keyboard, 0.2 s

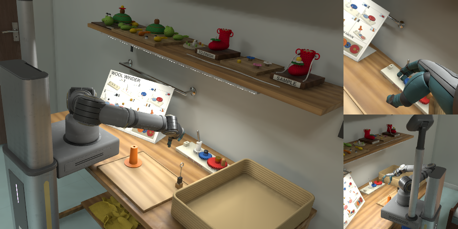R 77 670 1215, -11 94 33, 60 -21 77, 46, tips 13 10 104, 20 69 105, 5 69 105. Base. Camera 811, 4 41 91, 99 -10 0

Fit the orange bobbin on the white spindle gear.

> a47 s1 k1 q7 j5 x1
